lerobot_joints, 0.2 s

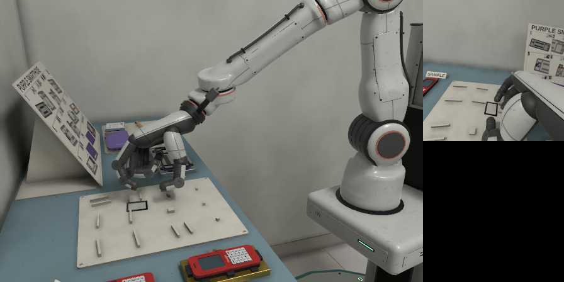R joints 23 3 123 -103 -24 136, 639 -104 31, 28 38 -88, 90 -43 10, 25, tips 23 34 155, 23 100 157, 9 62 106, -14 57 94, -31 56 85. Torso joints 359. Base. Camera 829 577 394, -43 -84 -34, -89 46 -1
{"j1.pos": 23.0, "j2.pos": 2.7, "j3.pos": 123.1, "j4.pos": -103.5, "j5.pos": -24.2, "j6.pos": 136.3, "grip.pos": 19, "thumb_x.pos": 23.2, "thumb_y.pos": 33.9, "thumb_z.pos": 154.7, "index_x.pos": 23.3, "index_y.pos": 99.5, "index_z.pos": 156.9, "middle_x.pos": 9.2, "middle_y.pos": 61.7, "middle_z.pos": 105.7, "ring_x.pos": -14.3, "ring_y.pos": 56.9, "ring_z.pos": 93.9, "little_x.pos": -30.6, "little_y.pos": 55.6, "little_z.pos": 84.8, "t1.pos": 359.5, "forward.pos": 0.0, "left.pos": 0.0, "turn_left.pos": 0.0}

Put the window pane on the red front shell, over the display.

{"j1.pos": 26.8, "j2.pos": 7.0, "j3.pos": 118.3, "j4.pos": -104.3, "j5.pos": -33.2, "j6.pos": 137.9, "grip.pos": 19, "thumb_x.pos": 23.2, "thumb_y.pos": 33.8, "thumb_z.pos": 154.7, "index_x.pos": 22.8, "index_y.pos": 99.5, "index_z.pos": 156.7, "middle_x.pos": 9.2, "middle_y.pos": 61.7, "middle_z.pos": 105.9, "ring_x.pos": -14.3, "ring_y.pos": 57.7, "ring_z.pos": 93.9, "little_x.pos": -30.3, "little_y.pos": 55.6, "little_z.pos": 84.9, "t1.pos": 359.5, "forward.pos": 0.0, "left.pos": 0.0, "turn_left.pos": 0.0}
